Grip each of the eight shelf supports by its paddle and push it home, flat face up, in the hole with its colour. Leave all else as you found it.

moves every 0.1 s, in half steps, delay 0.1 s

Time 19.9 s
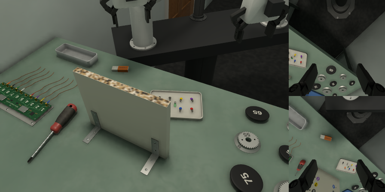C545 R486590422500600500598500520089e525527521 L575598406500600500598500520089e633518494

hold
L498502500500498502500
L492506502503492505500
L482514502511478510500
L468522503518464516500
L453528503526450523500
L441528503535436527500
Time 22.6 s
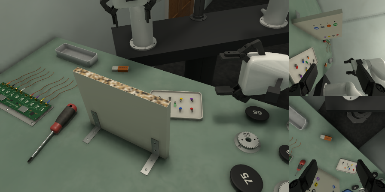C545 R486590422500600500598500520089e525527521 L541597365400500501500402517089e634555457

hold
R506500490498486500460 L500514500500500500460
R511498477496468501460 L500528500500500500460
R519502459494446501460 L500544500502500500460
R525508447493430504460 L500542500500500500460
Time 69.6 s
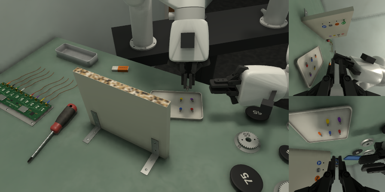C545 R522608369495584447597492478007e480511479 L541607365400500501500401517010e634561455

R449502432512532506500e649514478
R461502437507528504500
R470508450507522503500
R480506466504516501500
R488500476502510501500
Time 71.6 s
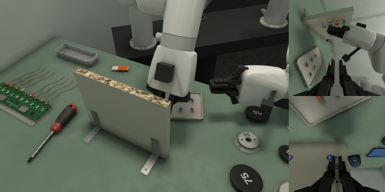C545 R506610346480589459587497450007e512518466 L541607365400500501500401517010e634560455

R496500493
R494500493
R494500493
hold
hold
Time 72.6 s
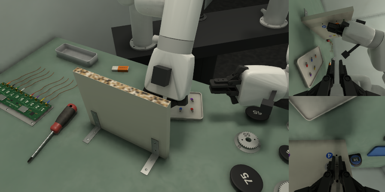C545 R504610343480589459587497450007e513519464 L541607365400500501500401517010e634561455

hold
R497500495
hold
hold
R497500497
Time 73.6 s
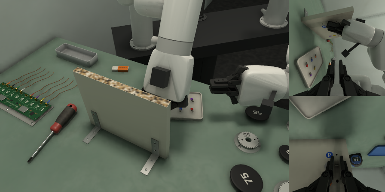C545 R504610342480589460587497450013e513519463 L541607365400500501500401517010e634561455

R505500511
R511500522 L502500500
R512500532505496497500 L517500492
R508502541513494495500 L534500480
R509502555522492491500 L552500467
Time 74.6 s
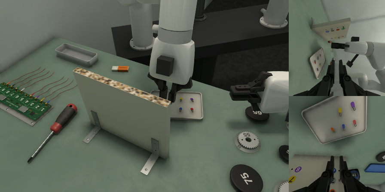C545 R510612362491598481591500458013e504514471 L553607358400500501500401517010e639565452

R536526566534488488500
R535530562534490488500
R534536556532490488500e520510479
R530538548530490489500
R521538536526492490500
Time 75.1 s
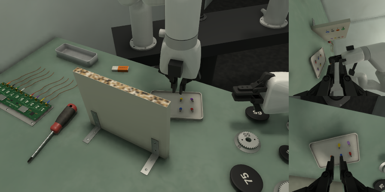C545 R519618377501600506594501466013e505515470 L554607357400500501500402517010e639566452

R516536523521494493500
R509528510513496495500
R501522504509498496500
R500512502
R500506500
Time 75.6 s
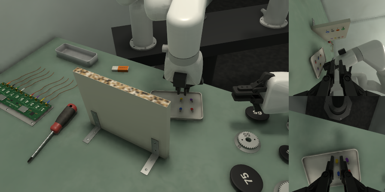C545 R523627383507597524596500472013e511518463 L554607357400500501500402517010e639565452

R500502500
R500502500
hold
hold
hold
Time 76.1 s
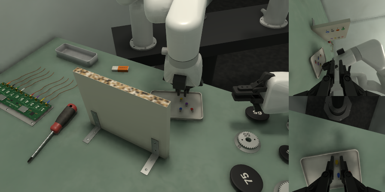C545 R523628383508597525596500471013e512519463 L554607357400500501500402517010e639566452

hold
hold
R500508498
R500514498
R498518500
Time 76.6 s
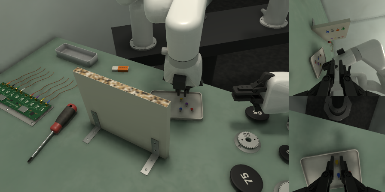C545 R523628383508597525596500471013e512519463 L554607357400500501500402517010e639566452

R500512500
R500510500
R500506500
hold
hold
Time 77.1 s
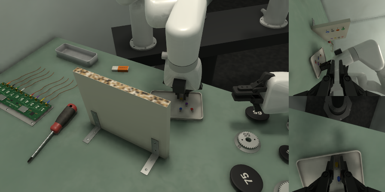C545 R523631383508597525596500471013e513520461 L554607357400500501500401517010e639566452

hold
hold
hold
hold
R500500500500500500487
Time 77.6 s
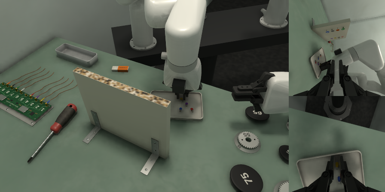C545 R523631383508597525596500471013e513520461 L554607357400500501500402517010e639566452

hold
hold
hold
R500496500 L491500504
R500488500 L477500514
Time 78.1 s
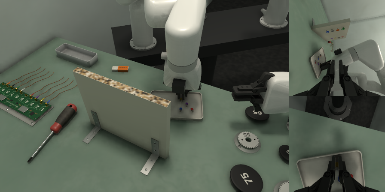C545 R523631383508597525596500471007e513520461 L554607357400500501500401517010e639566452

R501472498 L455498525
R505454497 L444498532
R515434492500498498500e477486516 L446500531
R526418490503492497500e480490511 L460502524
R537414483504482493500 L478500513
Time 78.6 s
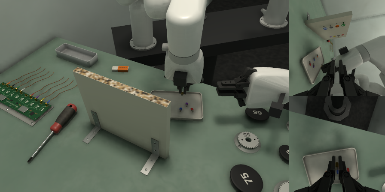C545 R524623383508597524596499472007e511518464 L544607363400500501500401517010e635562454

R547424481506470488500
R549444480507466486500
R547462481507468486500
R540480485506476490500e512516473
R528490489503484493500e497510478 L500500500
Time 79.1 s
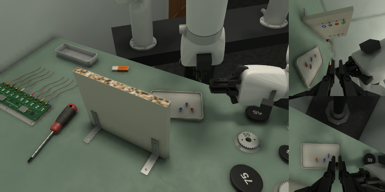C545 R534606378510595530599491494007e512519461 L541607365400500501500401517010e634560455

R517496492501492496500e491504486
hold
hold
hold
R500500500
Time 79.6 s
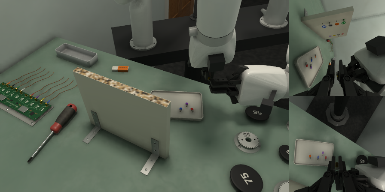C545 R538605376511594532599488501007e511521458 L541607365400500501500401517010e634560455

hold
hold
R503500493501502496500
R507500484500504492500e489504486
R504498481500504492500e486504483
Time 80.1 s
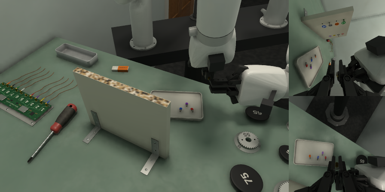C545 R539604376512594532599487501007e511521458 L541607365400500501500402517010e634560455

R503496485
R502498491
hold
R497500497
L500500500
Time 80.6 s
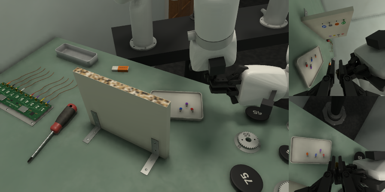C545 R539604373516593532599483499007e510522455 L541607365400500501500401517010e634560455

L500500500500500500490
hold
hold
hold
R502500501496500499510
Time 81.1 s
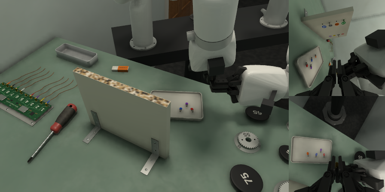C545 R539604373516593532599483499007e510522455 L541607365400500501500401517003e634560455

R503500503486502501506
R501502504476504502500
R499502504466504502500
R499506504459504501500
R501504506457506502500
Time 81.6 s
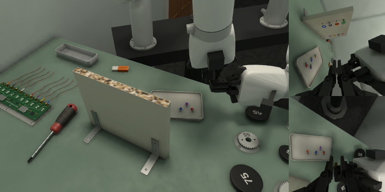C545 R539604373516596521599484499017e507517463 L541607365400500501500402517004e634560455

R499506504457506502500
R499506504457506502500
R501506504455504502500
R501506504455504502500
R501506504457504502500
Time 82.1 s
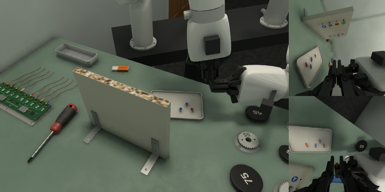C545 R539606374514598485599485500013e494511478 L541607365400500501500402517004e634560455

R502506501457506502500
R504506501459504501500
R502506501461504501500
R500506502469504499500
R503506503480502501500
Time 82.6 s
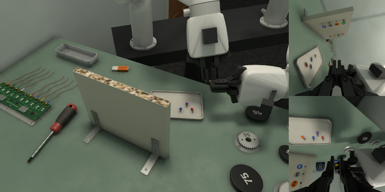C545 R539607374511587451599488501013e488510483 L541607365400500501500402517004e634560455

R500504500490500500500
hold
hold
R500500500500500500500
R500500500
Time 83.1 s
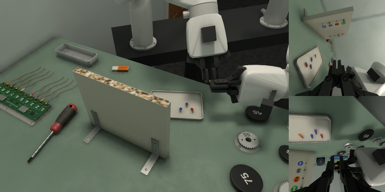C545 R540608375510579440599488501013e489510483 L541607365400500501500402517004e634560455

hold
R500500500500500500487
R500500500
hold
hold
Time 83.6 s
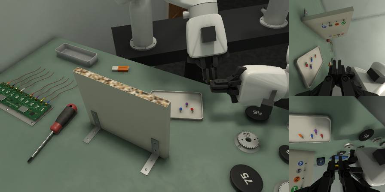C545 R540608375510579440599488501007e489510483 L541607365400500501500402517004e634560455

L498500500500500502510
L498500500500500500504
R498500500
R486500503e484500502
R473502506e475500506
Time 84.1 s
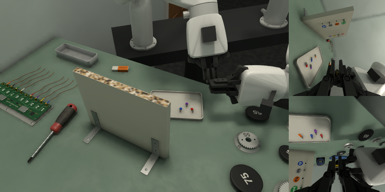C545 R540608375511579440599488501007e489510483 L541607365400500501500402517010e634560455

R457500508502506501500e470500511
R446500506504512501500
R423494504507518503500
R401502509509522504500
R391500509509524504500
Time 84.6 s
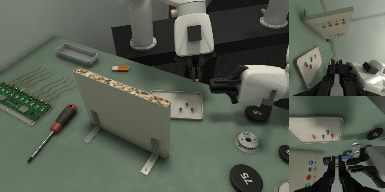C545 R528608376506581442599489494007e481511487 L541607365400500501500401517010e634560455

R391504509509526504500e467506532
R390504505509526504500e476506530
R388506506511526504500e483506524
R389506501511526504500e487504515
R392506496509526504500e494502508
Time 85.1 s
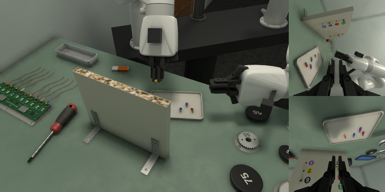C545 R504608378493585448596492475007e473512495 L541607365400500501500402517010e634560455

R397506491509524504500e501500496
R405506487509522504500e509496486
R422504481507518504500e517494477
R441504477505514503500
R462500476502510501500
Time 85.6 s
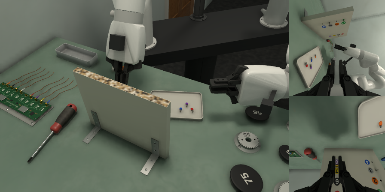C545 R476610376480589458589498454007e473512493 L541607365400500501500402517010e634560455

R479500480502508501500
R491500488
R496500491
hold
hold
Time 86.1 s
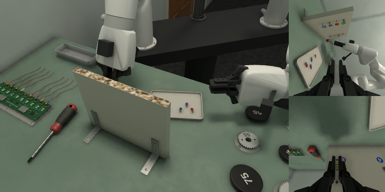C545 R470610372477589461586500449007e477511488 L541607365400500501500402517010e634560455

hold
hold
hold
hold
hold
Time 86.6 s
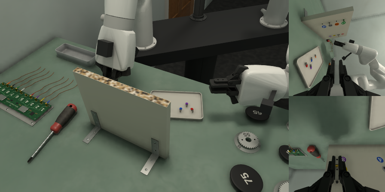C545 R470610372477589461586500449007e477511488 L541607365400500501500402517010e634560455

R496500493499500496500
R492500485497500495500
R489500480497498495500
R489498480497498495500
R490498484
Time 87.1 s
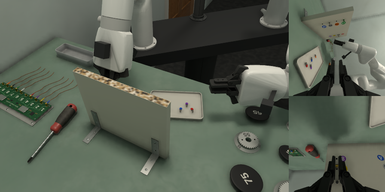C545 R469610370479589460586497449007e478511486 L541607365400500501500402517010e634560455

R491500488
R496500491
R496500493
R494498493
R496502493
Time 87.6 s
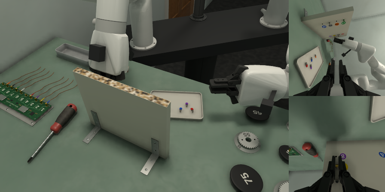C545 R467610367481589459586496450007e480511483 L541607365400500501500402517010e634560455

R497500495
hold
hold
R497500495
R496500491
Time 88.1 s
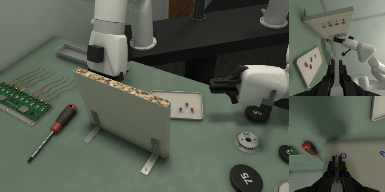C545 R467610366481589459586496450007e481511482 L541607365400500501500402517010e634560455

R495500489
R496500491
hold
hold
hold
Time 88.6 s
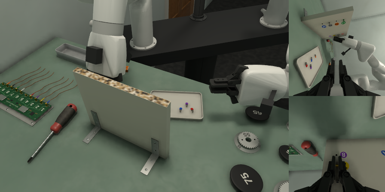C545 R466610365481589460586496450007e482511481 L541607365400500501500402517010e634560455

R499500496
R500500498498500500510
R500500498498500500506
hold
hold
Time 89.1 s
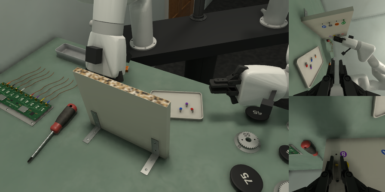C545 R466610364481589459586496449013e482511481 L541607365400500501500402517010e634560455

R500500502
R507502511
R513500522502500500500 L504500499
R522500532506496499500 L516500490
R531502538512492497500e469502534 L534500480
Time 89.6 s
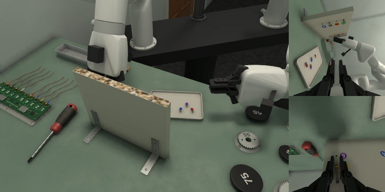C545 R467610366481589459586496450013e480511483 L541607365400500501500402517010e634560455

R557508542517488494500e479502523 L552500469
R587512537523486493500 L558500468
R603516529525484494500 L547502473
R607516520527482494500 L534502480
R605520517527482494500 L513498493
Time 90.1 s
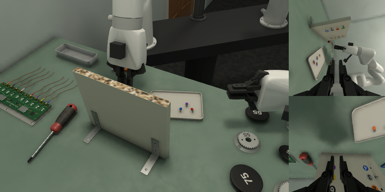C545 R483612375488595471591499458013e475511487 L553607358400501501499402517010e639564453

R603520511527484492500
R605524508525484492500
R602524505525484492500e612506459
R596530504523484495500e616514461
R589534502523484493500
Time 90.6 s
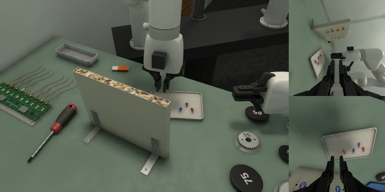C545 R509618378497600492596501472013e493511477 L554607357400500501500402517010e639565452

R570538502519488493500
R551534498515490494500
R529530499510494498500
R514524499505496497500
R502514500
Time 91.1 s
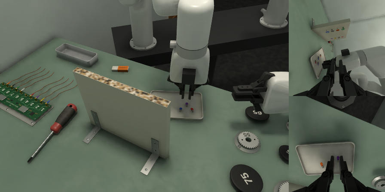C545 R526626378501600507598501482013e513517468 L554607357400500501500402517010e639565452

R501508498
R502502500500500500500
hold
hold
hold
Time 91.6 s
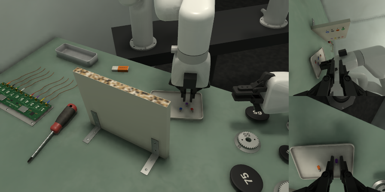C545 R526628378502600508599500483013e514518467 L554607357400500501500402517010e639565452

hold
hold
hold
R498506500500498500500
R498514500
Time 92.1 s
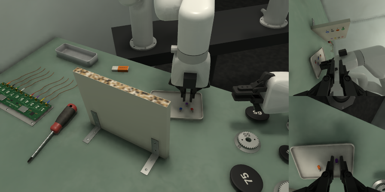C545 R526628378502600508598500483013e514518467 L554607357400500501500402517010e639565452

R499518502
R500514500
R500508500
R500506500
R500502500500498500500
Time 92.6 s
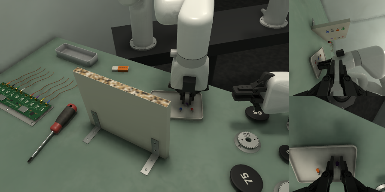C545 R526631378502600509599500484013e516519466 L554607357400500501500402517010e639565452

R500502500
hold
hold
hold
hold
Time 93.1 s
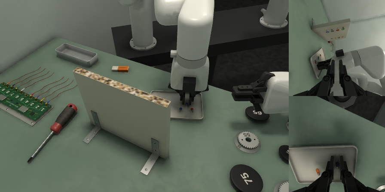C545 R526632378501600509599500484013e516519466 L554607357400500501500402517010e639565452

hold
R500500500500500500487
hold
hold
hold
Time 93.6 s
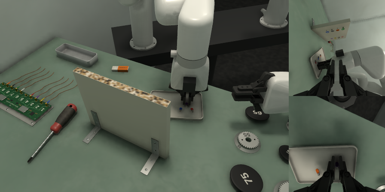C545 R526632378501600508599500484009e516519466 L554607357400500501500402517010e639565452

R500496500 L491500504
R500488500 L477500514
R499474504 L456500525
R495464515501496498500 L444498532499500502500
R497448523504492493500 L446502531e474480512
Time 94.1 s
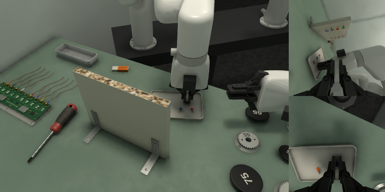C545 R526629378501600508599500484007e515518467 L550607360400500501500402517010e638564453

R504428528506488490500 L459502526500500500500
R518414516504486491500 L478498513
R537414500506484490500 L495500503
R547430483506486492500e508504490
R551452474506488492500
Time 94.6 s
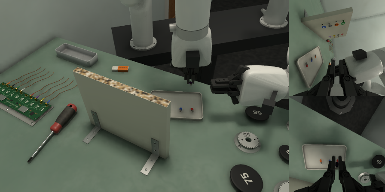C545 R528614383507599511600494493007e503513473 L542607365400500501501402518010e634561455

R543474473504490493500
R534490478
R519496485501498498500
R506500492
hold
